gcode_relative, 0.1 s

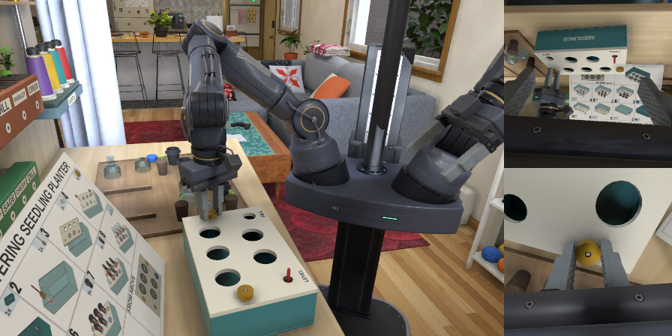R 441 -318 959, 1 0 -100, 88 -48 0, 25. L 386 87 1123, 28 -62 -73, 91 40 0, 110. Base. Camera 1045 -21 1364, -86 -29 -41, -33 94 2

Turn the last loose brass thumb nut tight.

T1 G91 G1 X0.0 Y0.0 Z0.0 A0.1 B-0.1 C-0.2 S35.4
